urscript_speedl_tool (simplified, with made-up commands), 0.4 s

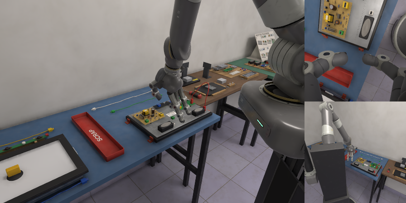R 59 438 838, -13 94 32, 75 30 -59, 26, tips 0 -26 158, 30 120 161, 0 23 160, -30 125 156. Base. Camera 1447, 1 46 89, 100 -3 0

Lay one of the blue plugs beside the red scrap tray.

speedl(in_tool([-0.214, -0.041, -0.022, 0.12, 0.14, -0.84]), a=5)
rq_move(211)
set_thumb([0.000, 0.000, 0.000])
set_index([0.000, -0.003, 0.003])
set_middle([0.000, 0.000, 0.000])
set_ring([0.000, 0.000, 0.000])
set_base([0.000, 0.000, 0.000])
